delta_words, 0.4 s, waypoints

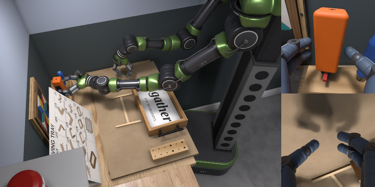R -129 1032 1018, 8 100 -4, 99 -8 -11, 31, tips 0 -25 145, 12 24 147, -12 24 146. L -444 937 834, -97 15 -20, -20 2 98, 57, tips 0 38 145, 12 -36 146, -12 -36 147. Base. Camera 1951, -2 77 64, 100 3 0

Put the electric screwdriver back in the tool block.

R right 0t500499500i500500500m500500500 L right 54 up 9 away 11 open 1t500500500i500500500m500500500 B500500500
